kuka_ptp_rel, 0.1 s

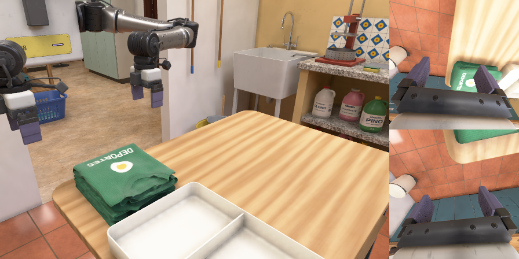R joints 77 46 -83 115 81 -91 -21, 466 -193 187, 0 0 -100, 100 -2 0, 94. L joints 79 42 -85 113 81 -91 -21, 471 167 187, 0 0 -100, 100 -2 0, 94. Torso joints 377. Base. Camera 1196 -344 482, -64 65 -42, 71 71 1

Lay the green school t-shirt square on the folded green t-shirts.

R: PTP_REL {A1 -0.05, A2 0.06, A3 0.02, A4 0.11, A5 -0.10, A6 0.13, A7 0.07}
L: PTP_REL {A1 0.02, A2 0.02, A3 0.02, A4 0.07, A5 0.03, A6 -0.03, A7 0.05}
